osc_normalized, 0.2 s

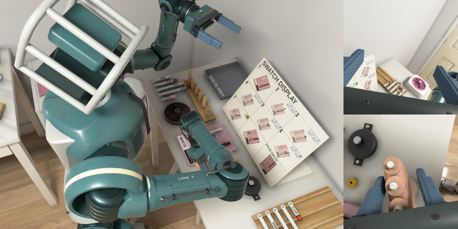R 376 -2 889, 33 -41 -85, -79 -62 0, 48. L 421 184 1327, 70 -70 -16, -68 -71 17, 110. Base. Camera 147 -567 1930, 9 62 -78, 99 -14 0

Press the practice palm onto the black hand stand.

[-0.019, 0.046, -0.001, 0.000, 0.000, 0.007, 0.12, 0.000, 0.000, 0.000, 0.000, 0.000, 0.000, -1.00, 0.000, 0.000, 0.000]
